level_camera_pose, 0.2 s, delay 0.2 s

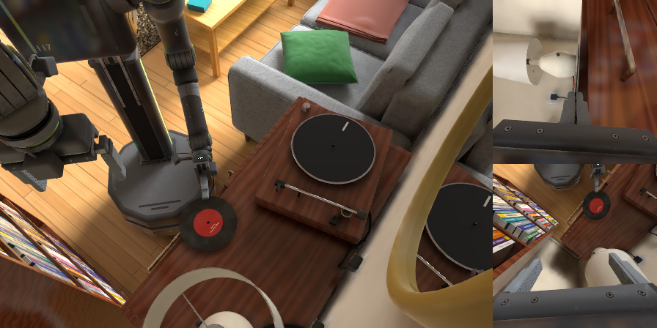R -264 465 248, 0 100 0, 99 0 15, 110. L -151 992 456, 14 0 -99, 0 100 0, 1. Camera 998, -2 87 50, 100 2 0
R434616312500600500599500515110 L462748364514500401500600500001

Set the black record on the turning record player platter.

L462743364514500401500600500000
